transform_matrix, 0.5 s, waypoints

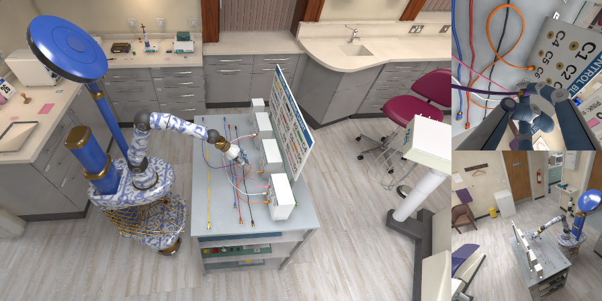R 665 -74 1024, 69 -14 -71, 70 -12 70, 18, tips 0 28 102, 11 2 146, -11 2 146. Base. Camera 489 -797 1968, 6 65 -75, 100 -7 2
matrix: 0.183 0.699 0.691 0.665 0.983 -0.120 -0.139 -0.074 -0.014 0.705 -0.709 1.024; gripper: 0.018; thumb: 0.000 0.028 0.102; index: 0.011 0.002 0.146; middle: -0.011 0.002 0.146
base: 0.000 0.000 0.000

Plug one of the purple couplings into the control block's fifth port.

matrix: -0.011 0.707 0.707 0.721 1.000 0.012 0.004 -0.044 -0.006 0.707 -0.707 0.977; gripper: 0.003; index: -0.006 0.000 0.138; middle: 0.005 0.000 0.139
